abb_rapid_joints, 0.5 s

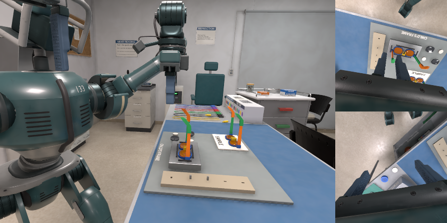R joints 156 32 -121 88 -38 103 -133, 378 -176 304, 0 0 -100, 0 100 0, 110. L joints 135 40 -101 101 -54 101 -89, 386 162 219, 1 0 -100, -49 87 0, 22. Torso joints 258. Base. Camera 662 -257 300, -55 81 -23, 82 57 3
T_ROB_R: MoveAbsJ [156.0,31.6,-121.2,87.8,-37.8,103.2,-133.4], vmax, fine, tool0;
T_ROB_R: g_MoveTo 110.0;
T_ROB_L: MoveAbsJ [134.6,39.5,-101.0,100.9,-53.6,101.1,-89.0], vmax, fine, tool0;
T_ROB_L: g_MoveTo 22.4;
Set_torso [258.0];
Set_base [0.0,0.0,0.0];

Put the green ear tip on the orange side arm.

T_ROB_L: MoveAbsJ [134.7,39.3,-100.7,101.1,-53.1,101.1,-88.5], vmax, fine, tool0;
